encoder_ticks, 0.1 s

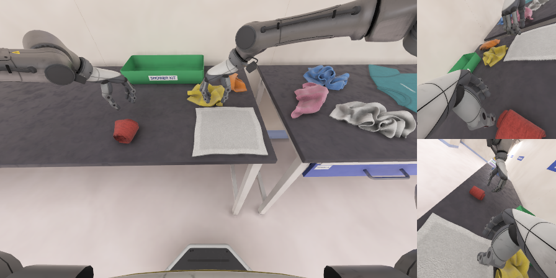R joints 105 50 -97 99 125 -39 -25, 644 -26 127, -1 0 -100, 17 99 0, 40, tips 14 23 134, 25 79 135, 7 79 135, -11 79 131. L joints 100 87 -104 119 91 -36 18, 623 318 125, 0 0 -100, -81 58 0, 40, tips 14 -23 134, 25 -79 136, 7 -79 135, -11 -79 132. Torso joints 584. Base. Head 0 49. Camera 134 1 480, 66 0 -75, 0 -100 0
3244,2619,944,3179,3474,1607,1766,40,14,23,134,25,79,135,7,79,135,-11,79,131,3181,3037,869,3404,3083,1641,2253,40,14,-23,134,25,-79,136,7,-79,135,-11,-79,132,584,0,0,2048,2049,2602

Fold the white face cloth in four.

3262,2641,911,3213,3451,1642,1820,43,14,21,134,25,81,135,7,81,135,-11,81,131,3182,3024,868,3421,3028,1639,2331,43,14,-21,134,25,-81,136,7,-81,135,-11,-81,132,584,0,0,2048,2049,2602
